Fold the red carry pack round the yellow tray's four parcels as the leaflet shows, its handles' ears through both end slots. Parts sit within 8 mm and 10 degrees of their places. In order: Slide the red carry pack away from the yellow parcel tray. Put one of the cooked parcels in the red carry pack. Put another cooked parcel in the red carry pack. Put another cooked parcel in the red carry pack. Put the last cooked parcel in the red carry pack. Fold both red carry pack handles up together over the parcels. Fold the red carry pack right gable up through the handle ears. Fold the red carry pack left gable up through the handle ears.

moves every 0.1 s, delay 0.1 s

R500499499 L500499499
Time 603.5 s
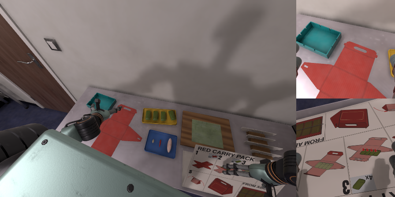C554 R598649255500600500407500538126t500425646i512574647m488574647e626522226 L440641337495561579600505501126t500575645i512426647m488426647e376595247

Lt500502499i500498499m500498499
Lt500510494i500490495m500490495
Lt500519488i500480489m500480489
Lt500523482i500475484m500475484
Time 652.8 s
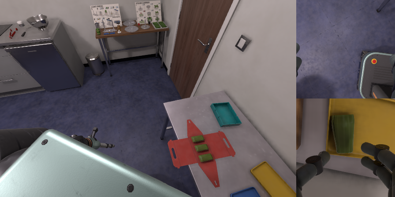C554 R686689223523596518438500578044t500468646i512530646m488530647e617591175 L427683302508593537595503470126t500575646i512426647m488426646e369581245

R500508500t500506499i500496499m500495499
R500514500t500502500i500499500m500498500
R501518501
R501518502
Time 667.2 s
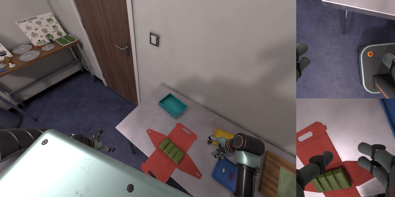C554 R586673292492597521545523413034t500473646i512525647m488525647e563633207 L436681299521593530583499444106t500563646i512439647m488440647e369580247

R498498510505468499500 L533493488501533494500t500494500i500512500m500513500
R499497510505470498500 L532493488503532492500t500493500i500512500m500513500
R499498509506469498500 L532493488504532491500t500492500i500512500m500512500
R498498509507470498500 L532494488505531491500t500491500i500511500m500505500
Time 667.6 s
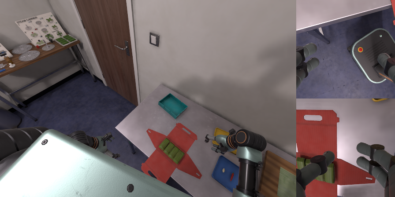C554 R585672296484596522579526445032t500475645i512524647m488524647e567632210 L450678294541590516547495412084t500555646i512453647m488455646e371585244

R499498509507470498500 L532493488506531490500t500491500i500505500m500505500
R499497510508468498500 L534493487508532488500t500491500i500505500m500504500
R499498510509467498500 L535493487510531486500t500491500
R498498511511466498500 L537493487512532484500t500502500i500501500m500501500
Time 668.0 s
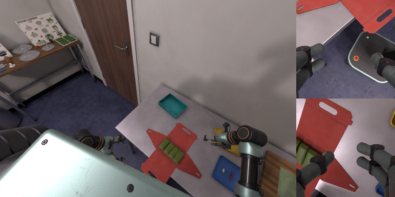C554 R584671301476594523596527488032t500475645i512524647m488524647e570631214 L465675289558582502503500400066t500545646i512462647m488462646e379596237

R498497511511467498500 L537493487513531483500t500492499i500508499m500508499
R498497511512467497500 L537493487514529482500t500496500i500501500m500501500
R498498511513466497500 L537493486515529480500t500490499i500506499m500506500
R498498510513467498500 L535494487516526480500t500498500i500497500m500497501
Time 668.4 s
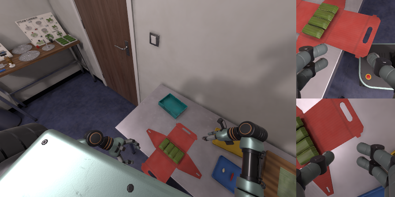C554 R583671306468591524589521540032t500475645i512524647m488524647e573630219 L481672283574566486462523410054t500539645i512467646m488467646e394611229

R498497511514468498500 L533498488515523481500
R498497511515468497500 L526505491513518484500t500502500
R498498510516468497500 L517511494509512488500m500498500
R497498510517468497500 L509514496505506494500
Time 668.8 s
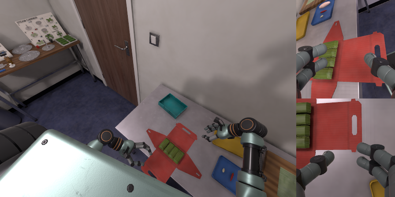C554 R582670311459588525560506580032t500475645i512524647m488524647e575629224 L495672278583549472446553434054t500536645i512465646m488465647e412621227

R497497511517469497500 L503512497502502498500
R498497511518469497500 L499507498
R498497511518470497500 L499502499
R498497511520470497500
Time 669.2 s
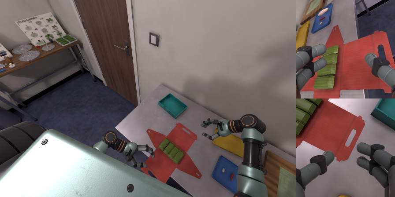C554 R581669316451583525518482597032t500475645i512524647m488524647e577627229 L498676277584545469446559440056t500537645i512464646m488464647e417624227

R497498511520470497500
R498498511521470497500
R497497511522471497500
R497497511522472496500
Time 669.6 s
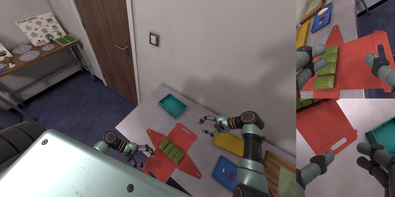C554 R580668321443578525475454585032t500475645i512524647m488524647e579624235 L498676277584545469446559440056t500537645i512464646m488464647e417624227

R497498511522473496500
R498499510522474497500
R498501509521476498500
R499508508517481498500
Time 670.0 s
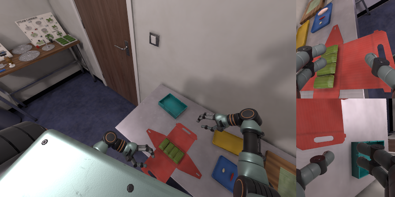C554 R579668326436573525444434550032t500475645i512524647m488524647e581621240 L498676277584545469446559440056t500537645i512464646m488464647e417624227

R499514505512487498500
R499515502507493499500
R499512500
hold
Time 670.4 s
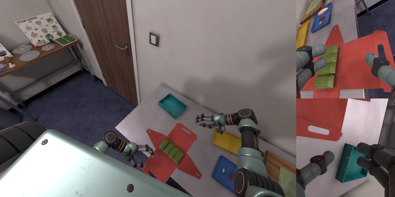C554 R578673329432569524435428524032t500475645i512524647m488524647e582618245 L498676277584545469446559440056t500537645i512464646m488464647e417624227

R500501498
hold
hold
hold
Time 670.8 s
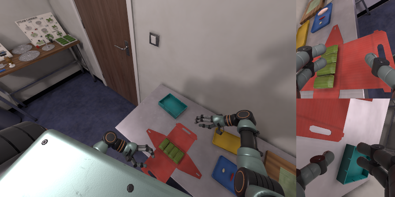C554 R578675328432569524435428524032t500475645i512524647m488524647e582618245 L498676277584545469446559440056t500537645i512464646m488464647e417624227

hold
hold
L499499499
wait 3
R499502499 L500502499
R499509499e500509501 L500509499e501510501
R500517499e500518501 L500517499e500519501
